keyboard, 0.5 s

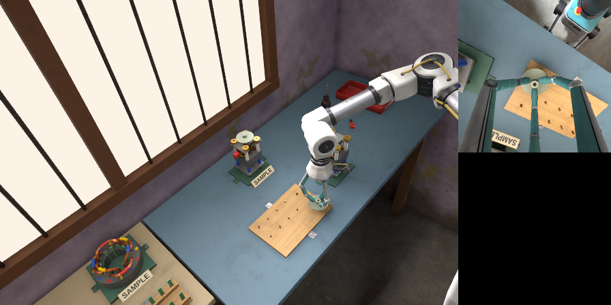R 171 962 733, 0 100 0, -72 0 -69, 21, tips 0 -17 199, 14 8 198, -14 8 198. Base. Camera 1004, -10 68 73, 99 15 0

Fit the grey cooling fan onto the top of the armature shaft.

> d3 r23 w4 x20 thumb 0 9 -2 index -9 -5 -2 middle 9 -5 -2
